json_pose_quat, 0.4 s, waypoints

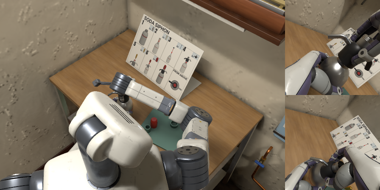R 604 -95 197, 1 0 -100, 97 -25 1, 42, tips 14 17 124, 24 73 125, 6 75 125, -10 43 56, -22 42 51. L 605 -105 105, 25 -93 -26, -97 -26 -1, 71, tips 15 -5 125, 21 -90 126, 4 -91 125, -12 -92 122, -28 -92 108. Base. Camera -269 -42 1240, 63 -10 -77, -17 -99 -1
{"right": {"position": [0.604, -0.095, 0.197], "rotation": [0.004, 0.789, 0.614, 0.006], "gripper": 0.042, "thumb": [0.014, 0.017, 0.124], "index": [0.024, 0.073, 0.125], "middle": [0.006, 0.075, 0.125], "ring": [-0.010, 0.043, 0.056], "little": [-0.022, 0.042, 0.051]}, "left": {"position": [0.605, -0.105, 0.105], "rotation": [0.368, 0.629, -0.484, 0.484], "gripper": 0.071, "thumb": [0.015, -0.005, 0.125], "index": [0.021, -0.090, 0.126], "middle": [0.004, -0.091, 0.125], "ring": [-0.012, -0.092, 0.122], "little": [-0.028, -0.092, 0.108]}, "base": [0.000, 0.000, 0.000]}

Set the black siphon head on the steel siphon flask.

{"right": {"position": [0.603, -0.095, 0.197], "rotation": [0.005, 0.790, 0.613, 0.001], "gripper": 0.044, "thumb": [0.014, 0.015, 0.124], "index": [0.024, 0.075, 0.125], "middle": [0.006, 0.076, 0.126], "ring": [-0.010, 0.043, 0.055], "little": [-0.021, 0.041, 0.052]}, "left": {"position": [0.606, -0.105, 0.105], "rotation": [0.367, 0.630, -0.484, 0.484], "gripper": 0.056, "thumb": [0.016, -0.033, 0.123], "index": [0.021, -0.078, 0.126], "middle": [0.004, -0.086, 0.125], "ring": [-0.012, -0.087, 0.122], "little": [-0.028, -0.092, 0.109]}}
